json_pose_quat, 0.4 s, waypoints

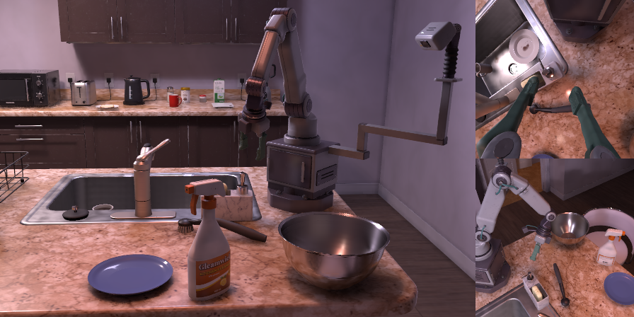R 281 6 241, -31 -29 -91, 3 95 -31, 55. Camera 1377 889 574, -74 -63 -25, -65 76 1
{"arm": {"position": [0.281, 0.006, 0.241], "rotation": [0.151, -0.040, -0.976, 0.154], "gripper": 0.055}}

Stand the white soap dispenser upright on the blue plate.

{"arm": {"position": [0.286, 0.002, 0.202], "rotation": [0.268, 0.248, -0.913, 0.179], "gripper": 0.049}}
